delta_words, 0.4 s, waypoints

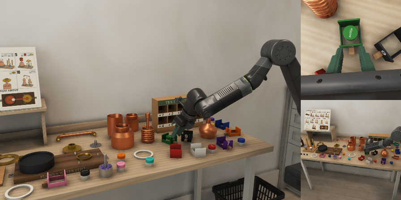R 123 448 1188, -35 86 37, 73 0 68, 30. Base. Camera 506, 0 23 97, 100 0 0

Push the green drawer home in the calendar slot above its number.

R right 1 down 39 away 1 tipaway 0 B500500500
